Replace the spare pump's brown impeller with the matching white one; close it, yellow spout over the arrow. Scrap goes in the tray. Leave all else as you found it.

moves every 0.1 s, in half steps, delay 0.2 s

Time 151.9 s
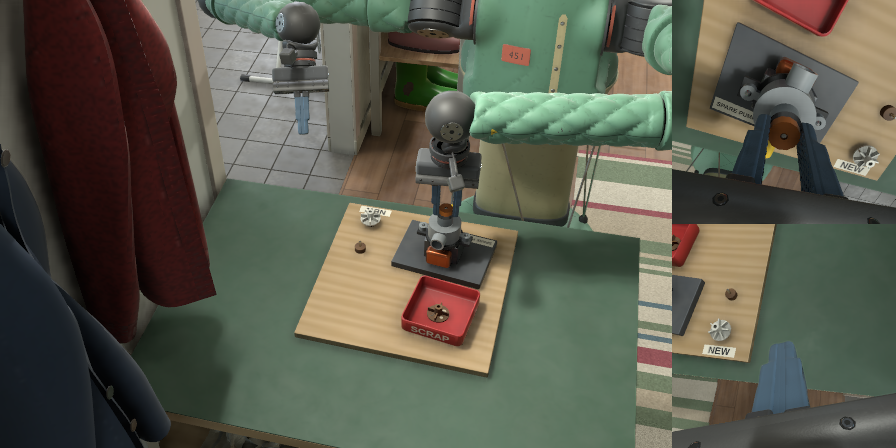C543 R475764595501574433400500499000e423760738 L541774544500600500408500539025e670725542

L503500500500608500500e471526495
L504500502500610500500
L504500502500606500500
L504500502500610500500e472524496
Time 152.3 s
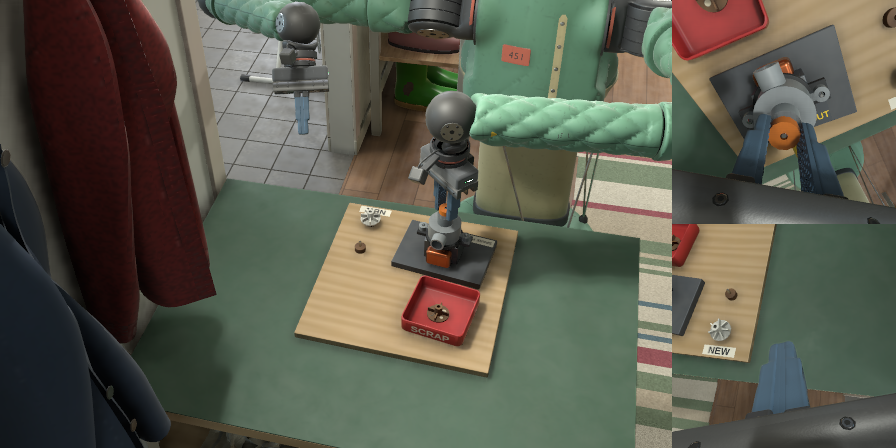C543 R475764595501574433400500499000e423760738 L541774544500600500464500593025e670731541

L503500500500610500500
L501500502499606498500e469514499
L504500502499608498500
L504500502500608500500
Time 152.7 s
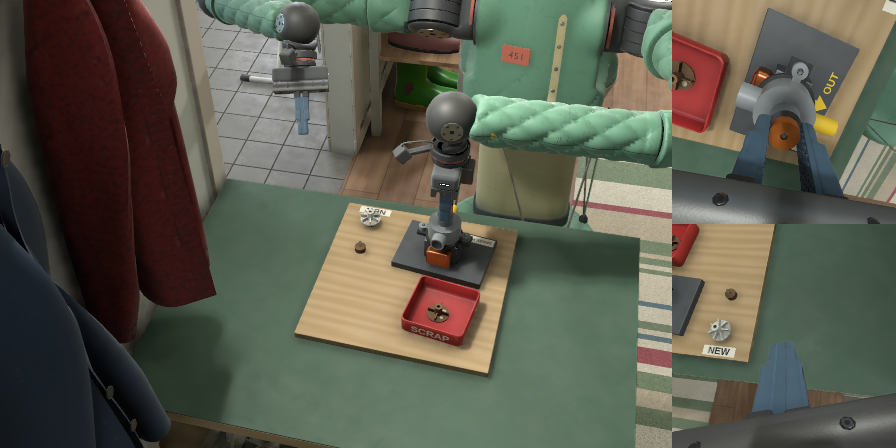C543 R475764595501574433400500499000e423760738 L541774544500600500544500590025e669735540

L504500502500608500500e473520498
L504500502500610500500
L504500502500608500500e472514499
L504500502500610500500
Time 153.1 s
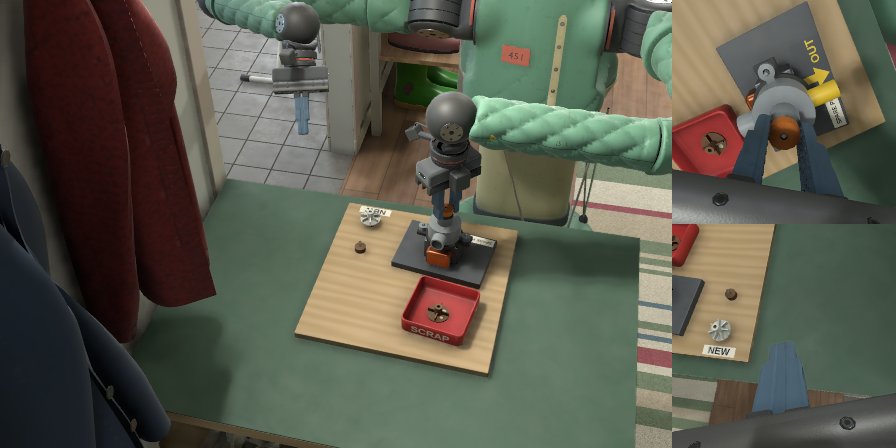C543 R475764595501574433400500499000e423760738 L541774544500600500595500531025e668740540

L504500502500608500500e472514499
L504500502500608500500
L504500502500610500500
L504500502500600500500e470510500
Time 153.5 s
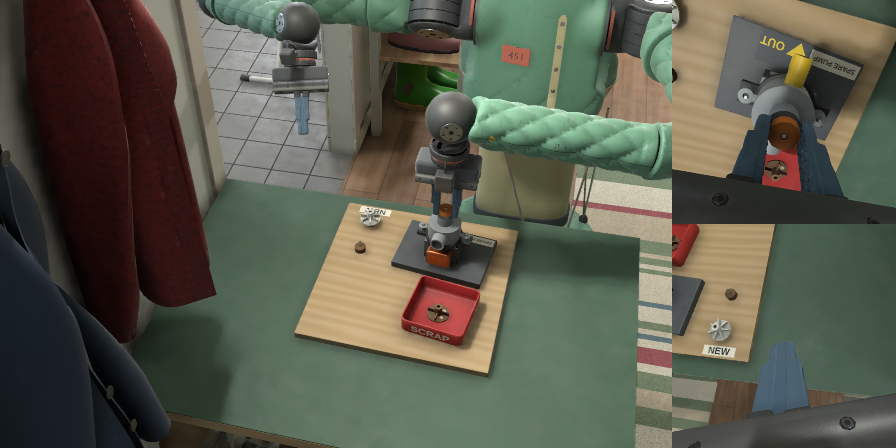C543 R475764595501574433400500499000e423760738 L541774544500600500588500452025e668743539

L504500502500588500500
L504500502500556500500
L504500502500524500500
hold
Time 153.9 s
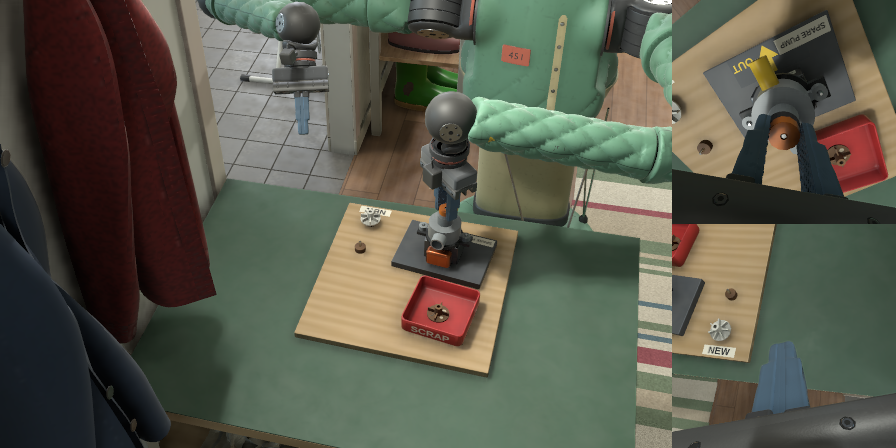C543 R475764595501574433400500499000e423760738 L541774544500600500537500407025e667745539

hold
L504498502500500500500
hold
hold
hold
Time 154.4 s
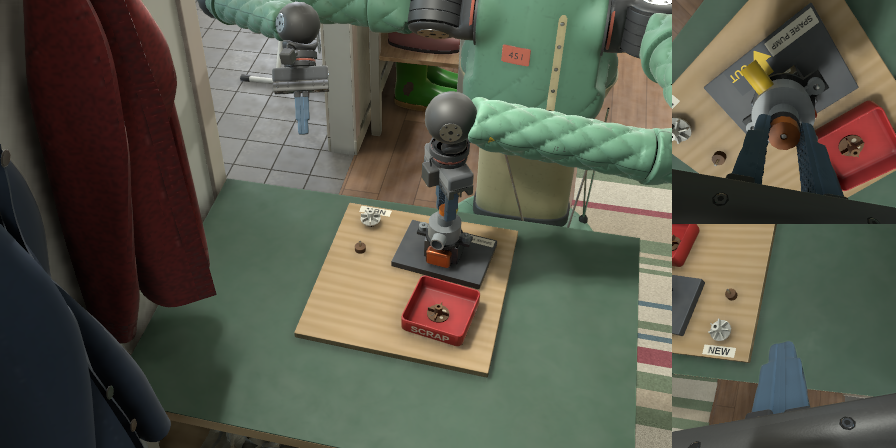C543 R475764595501574433400500499000e423760738 L541774544500600500531500405025e667745539

L504500502500498500511
hold
hold
L501498502
L501498502500490500500
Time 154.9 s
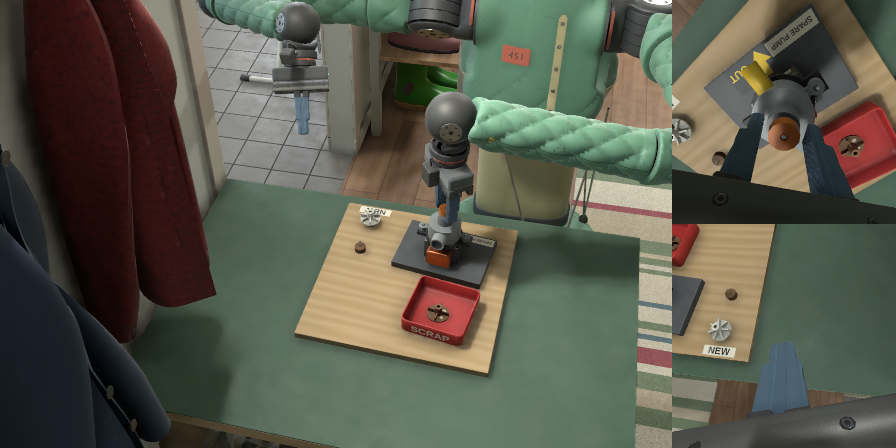C543 R475764595501574433400500499000e423760738 L541774544500600500532500405036e667745539

L501498502498458501500
L503500500498424501500
L503500500500404500500e481490502
L503500500500396500500
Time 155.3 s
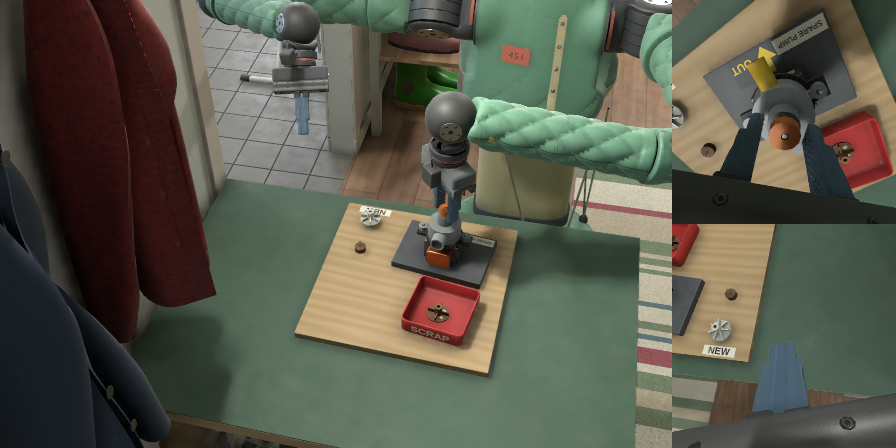C543 R475764595501574433400500499000e423761738 L541774544500600500559500419036e667745539

L503498500500390500500e480482503
L502500503500392500500
L502498503500390500500
L503500500500394500500e480484503
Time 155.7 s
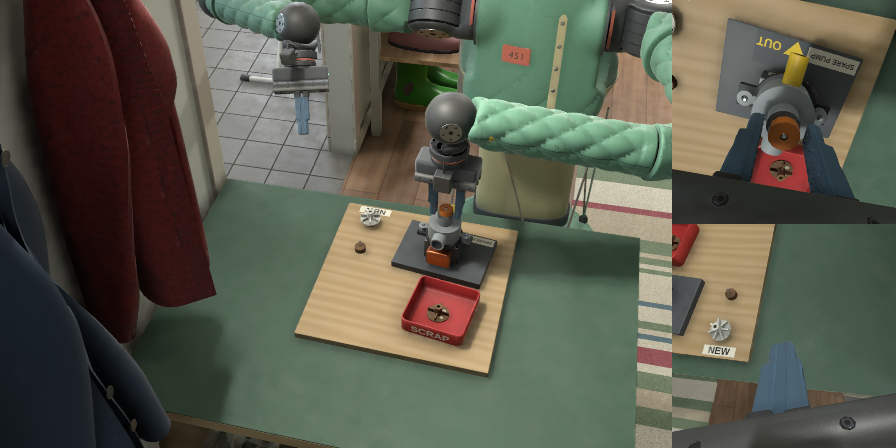C543 R475764595501574433400500499000e423760738 L541774544500600500599500486036e668741540

L503500500498394501500
L503498500498392501500
L504498502500392500500e480486503
L503498500501392502500
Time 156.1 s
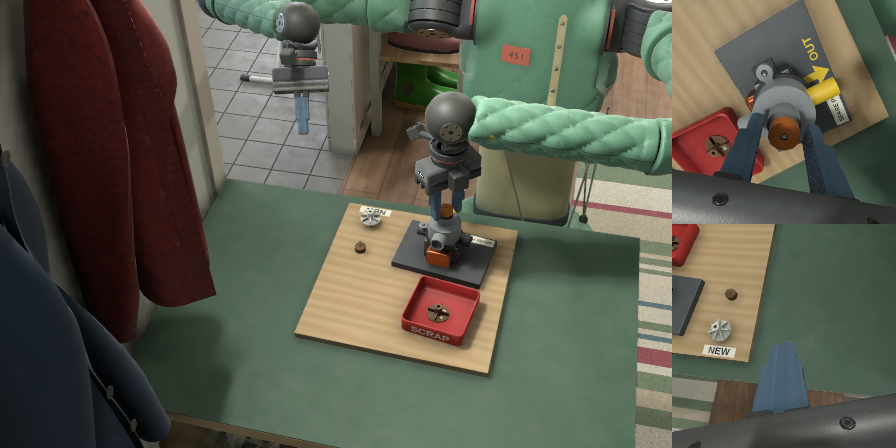C543 R475764595501574433400500499000e423760738 L541774544500600499579500561036e668738540

L501498502501394502500e478480504
L501500502500392500500
L502498503500390500500
L502500503500392500500e478482504
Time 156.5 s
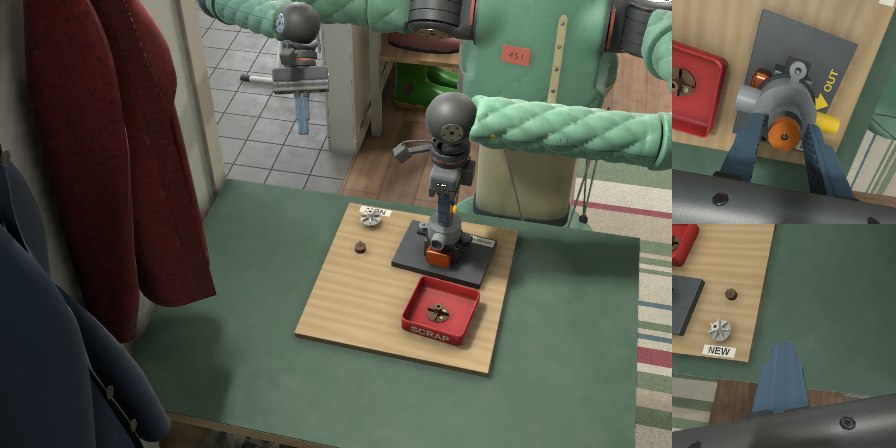C543 R475764595501574433400500499000e423760738 L541774544500600500511500599036e669734541

L503498500500392500500
L503498500500392500500e476476505
L503500500500390500500
L501498502498392501500e478474507
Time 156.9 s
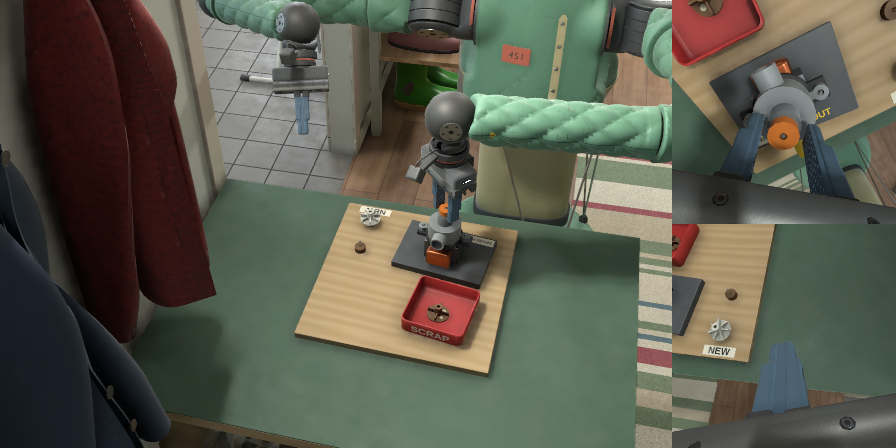C543 R475764595501574433400500499000e423760738 L541774544500600500435500576036e669729542

L502500503498390501500
L504498502501392502500e478476507
L503500500501394502500
L503498500500390500500
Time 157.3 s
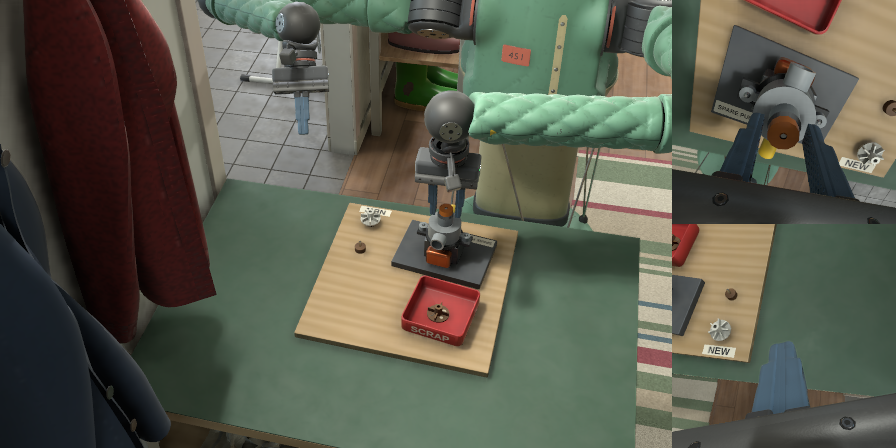C543 R475764595501574433400500499000e423761738 L541774544500600500400500506036e670724543

L501498502500390500500e475470510
L503500500498392501500
L504498502498404501500
L504498502500420500500
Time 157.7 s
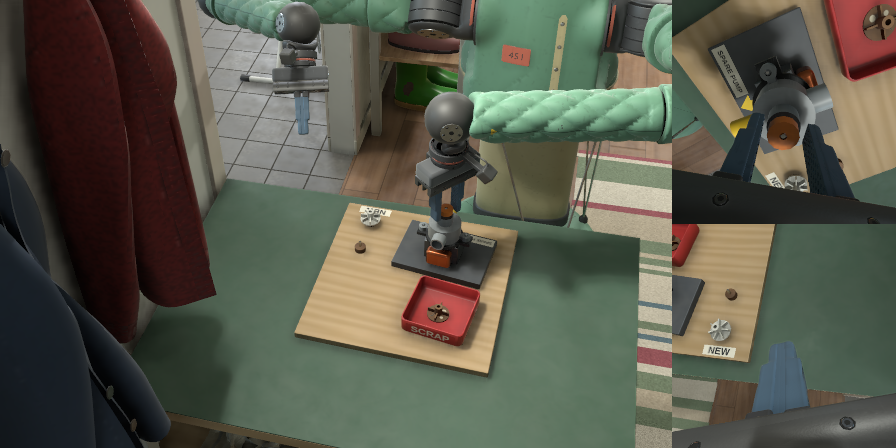C543 R475764595501574433400500499000e423761738 L541774544500600500427500432036e670717545

L503498500500454500500e474486505
L501500502500484500500
hold
L503500500501500502482
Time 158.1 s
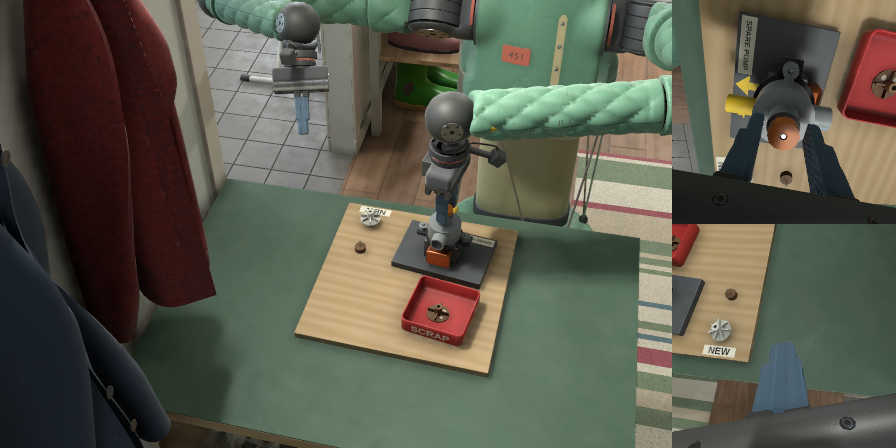C543 R475764595501574433400500499000e423760738 L541774544500600500458500409036e670714546

hold
hold
hold
L503500500500508500500
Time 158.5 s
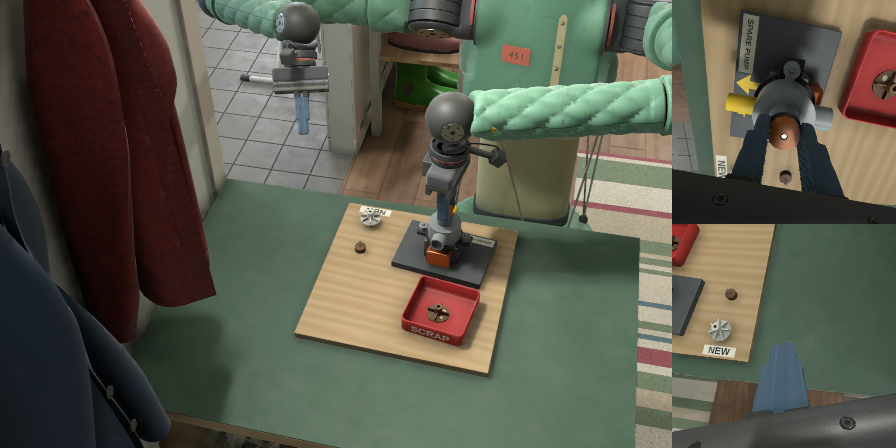C543 R475764595501574433400500499000e423760738 L541774544500600500458500409025e670714546

L503500500500542500492
L503500500500576500500
L503500500500596500500e474526492
L503500500500606500500
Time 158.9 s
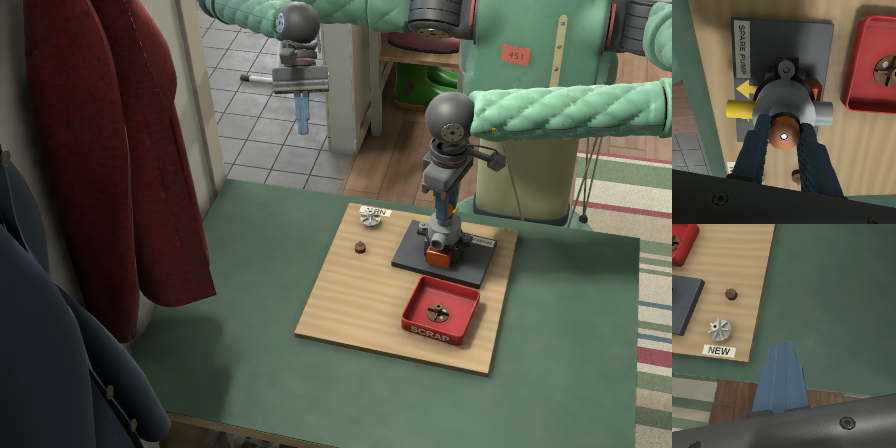C543 R475764595501574433400500499000e423760738 L541774544500600500433500426025e670718545

L503500500500610500500
L503500500498610501500e474532492
L501500502498608501500
L501500502500606500500e471524495
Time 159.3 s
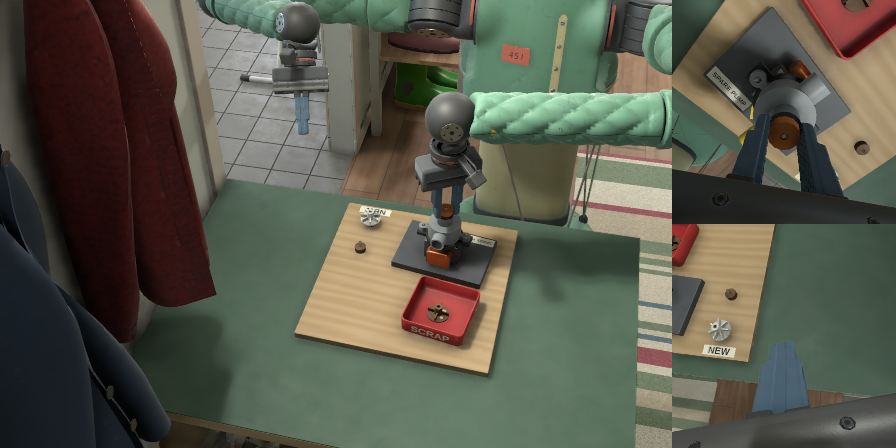C543 R475764595501574433400500499000e423760738 L541774544500600500400500497025e670724543

L501500502500608500500
L503500500500608500500
L503500500500610500500e474526495
L503500500500608500500
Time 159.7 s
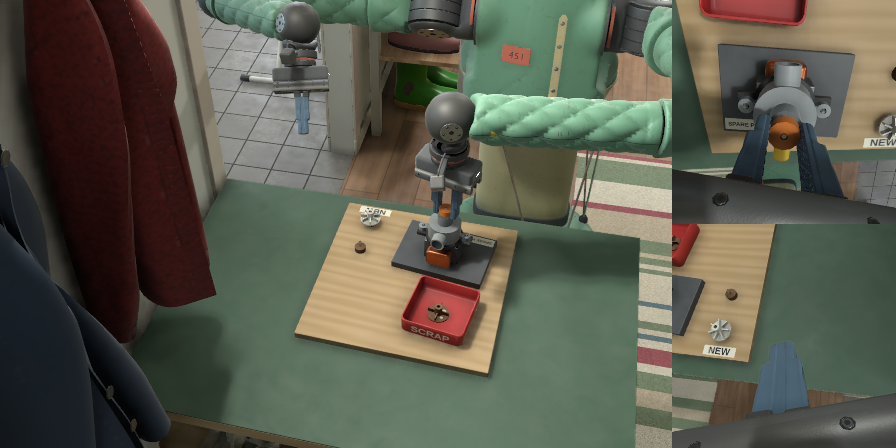C543 R475764595501574433400500499000e423760738 L541774544500600500435500576025e669730542

L501500502500608500500e472522496
L501500502500610500500
L501500502500606500500e473518498
L501500502500610500500
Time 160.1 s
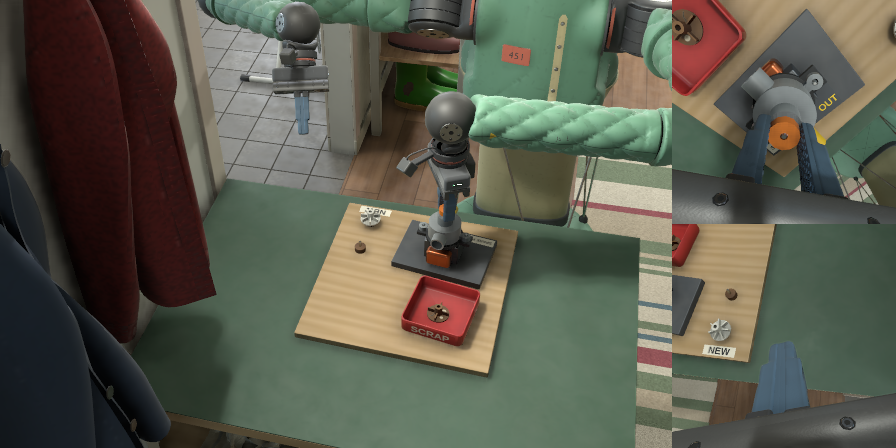C543 R475764595501574433400500499000e423760738 L541774544500600500500500600025e669734541

L501500502500608500500
L501500502500606500500e473518498
L501500502500606500500
L501500502500608500500
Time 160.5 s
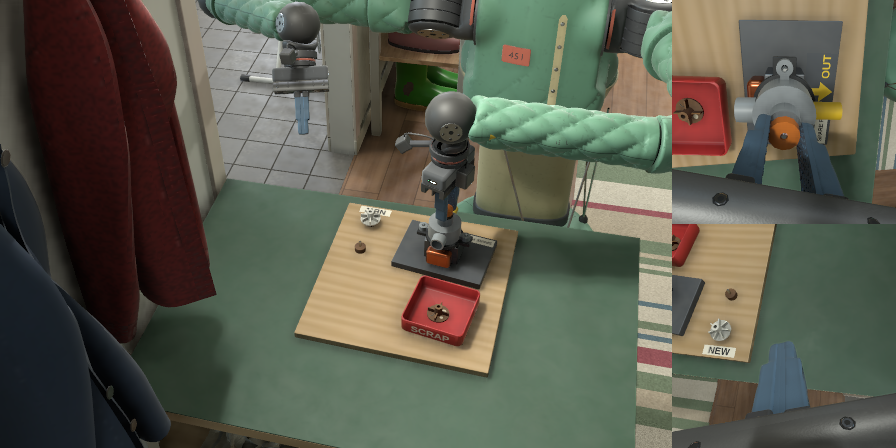C543 R475764595501574433400500499000e423760738 L541774544500600500573500568025e668738540

L501500502500610500500e472516499
L501500502500610500500
L501500502500610500500e474514500
L501500502500610500500
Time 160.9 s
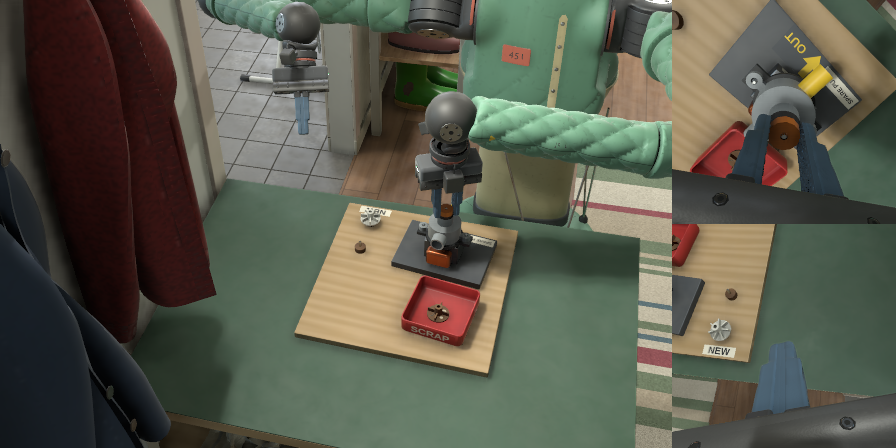C543 R475764595501574433400500499000e423761738 L541774544500600500600500495025e668742540

L501500502500608500500
L501500502500604500500e470510500
L501500502500598500500
L501500502500580500500
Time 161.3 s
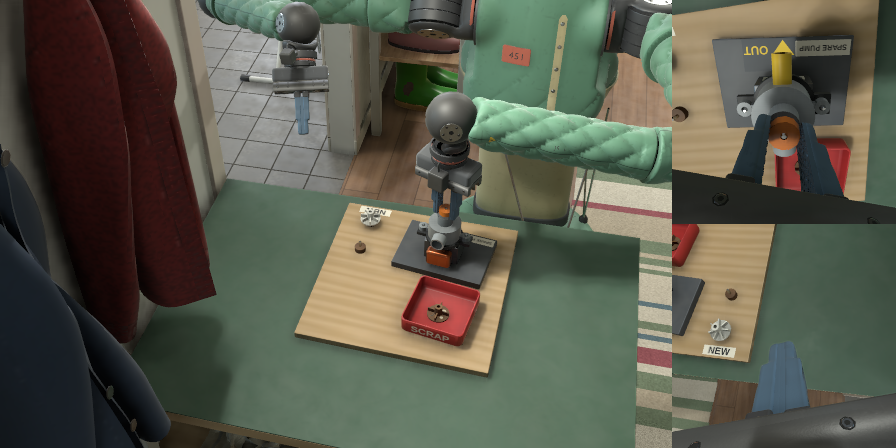C543 R475764595501574433400500499000e423761738 L541774544500600500565500424025e667745539

L501500502500548500500
L501500502500516500500
hold
hold
